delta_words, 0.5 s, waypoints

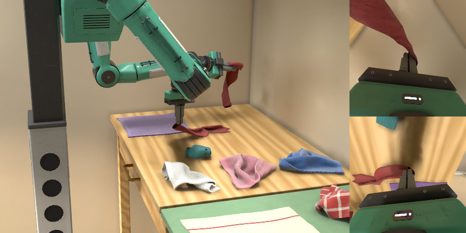R 18 618 1926, -1 100 -3, -90 -2 -43, 2. L 261 472 2237, 90 20 38, -8 -80 60, 2. Base. Camera 846, 0 30 95, 100 0 0

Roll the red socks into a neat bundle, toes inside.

R left 51 down 43 near 21 cw 5 open 1 L right 0 tipaway 0 close 2 B500500500
